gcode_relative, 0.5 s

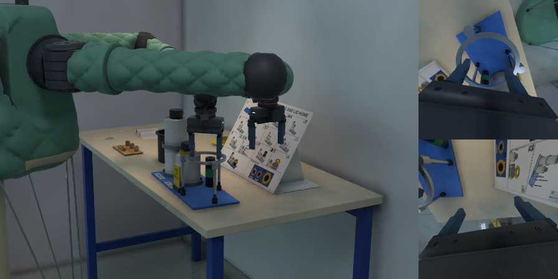R 702 -376 181, 0 0 -100, 100 -7 0, 110. L 531 -273 152, 0 0 -100, -59 81 0, 76. Base. Camera -720 -1828 697, 61 75 -24, 78 -63 0

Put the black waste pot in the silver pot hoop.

T1 G91 G1 X0.0 Y0.5 Z0.2
T2 G91 G1 X64.9 Y55.1 Z33.9 A0.1 B0.1 C0.8 S70.0
